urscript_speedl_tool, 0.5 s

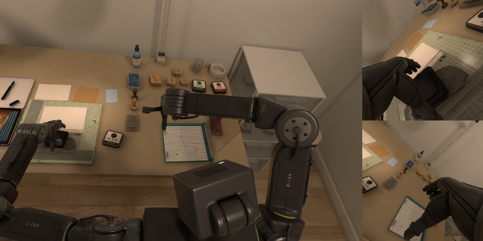R 52 669 550, 0 100 0, -6 0 100, 81, tips 13 -10 103, 18 89 104, 3 90 105, -11 90 102, -24 88 86. L -358 943 599, 0 100 4, -8 4 -100, 81, tips 12 18 100, 18 -96 100, 3 -96 102, -11 -98 98, -24 -94 81. Camera 979, 13 77 62, 99 -16 0

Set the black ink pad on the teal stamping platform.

speedl(in_tool([0.000, 0.000, 0.000, 0.00, 0.00, 0.00]), a=5) # right
rq_move(0) # right
set_thumb([0.000, 0.000, 0.000]) # right
set_index([0.000, 0.000, 0.000]) # right
set_middle([0.000, 0.000, 0.000]) # right
set_ring([0.000, 0.000, 0.000]) # right
set_little([0.000, 0.000, 0.000]) # right
speedl(in_tool([0.000, 0.000, 0.000, 0.00, 0.00, 0.00]), a=5) # left
rq_move(35) # left
set_thumb([0.000, -0.031, 0.009]) # left
set_index([0.000, 0.032, 0.010]) # left
set_middle([0.000, 0.025, 0.006]) # left
set_ring([0.000, 0.033, 0.009]) # left
set_little([0.002, 0.027, 0.016]) # left
